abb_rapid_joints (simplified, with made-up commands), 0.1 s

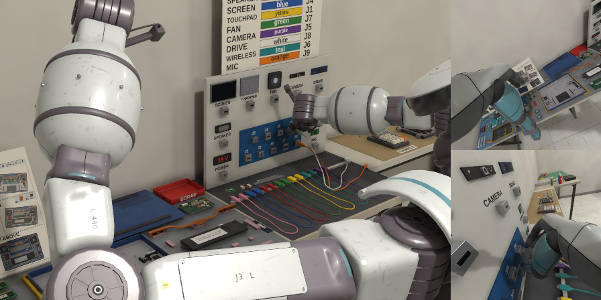R joints 117 43 -96 64 35 -70 147, 1038 -515 132, 71 -5 -71, -8 -100 -1, 4, tips 22 40 133, 27 73 137, 9 55 79. L joints 130 77 -56 110 86 -98 30, 609 461 482, 0 0 -100, -100 0 0, 119, tips 21 14 152, 30 -130 154, 6 -130 154. Torso joints 376. Base. Camera -397 959 887, 72 -58 -38, -63 -78 1
T_ROB_R: MoveAbsJ [117.4,42.9,-96.3,64.0,35.0,-70.3,147.4], v10, fine, tool0;
T_ROB_R: g_MoveTo 3.6;
T_ROB_R: Set_thumb [22.4,40.3,133.3];
T_ROB_R: Set_index [27.1,73.3,136.5];
T_ROB_R: Set_middle [8.8,55.4,78.8];
T_ROB_L: MoveAbsJ [130.3,77.3,-56.0,109.7,86.5,-98.0,30.3], v10, fine, tool0;
T_ROB_L: g_MoveTo 119.0;
T_ROB_L: Set_thumb [21.5,13.7,151.9];
T_ROB_L: Set_index [29.9,-129.7,153.6];
T_ROB_L: Set_middle [5.8,-130.2,154.5];
Set_torso [376.4];
Set_base [0.0,0.0,0.0];

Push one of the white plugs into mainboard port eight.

T_ROB_R: MoveAbsJ [119.4,43.0,-98.0,64.7,39.5,-73.3,143.1], v80, fine, tool0;
T_ROB_R: g_MoveTo 5.7;
T_ROB_R: Set_thumb [22.8,39.0,133.3];
T_ROB_R: Set_index [27.1,75.2,136.0];
T_ROB_R: Set_middle [8.8,54.9,83.3];
T_ROB_L: MoveAbsJ [130.4,77.2,-55.9,109.5,86.5,-98.2,30.3], v20, fine, tool0;
Set_torso [374.9];
Set_base [0.0,-0.2,0.0];
